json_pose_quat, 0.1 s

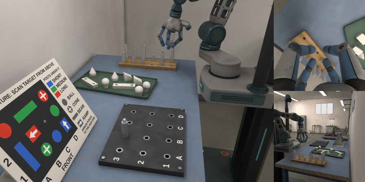R 361 -120 180, 16 -11 -98, 97 20 14, 33, tips 0 -26 157, 26 0 158, 0 26 157, -26 0 158. Base. Camera 296 1174 571, 16 -87 -47, -98 -18 0
{"arm": {"position": [0.361, -0.120, 0.180], "rotation": [0.098, 0.630, 0.770, 0.011], "gripper": 0.033, "thumb": [0.000, -0.026, 0.157], "index": [0.026, 0.000, 0.158], "middle": [0.000, 0.026, 0.157], "ring": [-0.026, 0.000, 0.158]}, "base": [0.000, 0.000, 0.000]}

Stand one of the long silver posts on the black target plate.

{"arm": {"position": [0.351, -0.182, 0.182], "rotation": [0.108, 0.673, 0.732, 0.003], "thumb": [0.000, -0.027, 0.157]}}
